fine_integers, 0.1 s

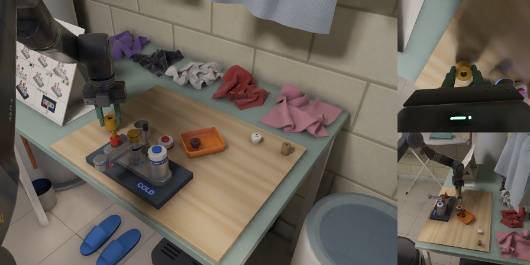R 542 430 46, 0 0 -100, 73 -68 0, 37. Base. Camera 119 -284 619, 59 52 -61, 66 -75 1
54204,43022,4578,28804,12511,-37,3650,0,0,0

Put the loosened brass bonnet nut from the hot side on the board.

54234,43129,3527,28807,12524,-14,2150,22,23,3
